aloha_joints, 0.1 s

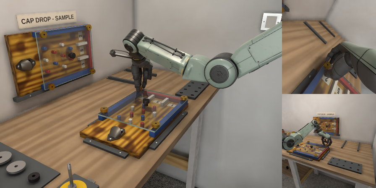R joints -40 44 63 -36 -95 70, 688 355 64, 0 0 -100, 80 -60 0, 33, tips 17 28 148, 31 82 150, 7 80 149, -13 50 70. Torso joints 644. Base. Camera -285 685 455, 87 -30 -39, -33 -95 0
[-0.694, 0.763, 1.099, -0.631, -1.666, 1.215, 0.29, 0.017, 0.028, 0.148, 0.031, 0.082, 0.150, 0.007, 0.080, 0.149, -0.013, 0.050, 0.070, 0.644, 0.000, 0.000, 0.000]

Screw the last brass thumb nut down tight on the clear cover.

[-0.693, 0.763, 1.100, -0.630, -1.666, 1.214, 0.33, 0.019, 0.028, 0.149, 0.031, 0.084, 0.150, 0.009, 0.085, 0.150, -0.013, 0.049, 0.077, 0.644, 0.000, 0.000, 0.000]
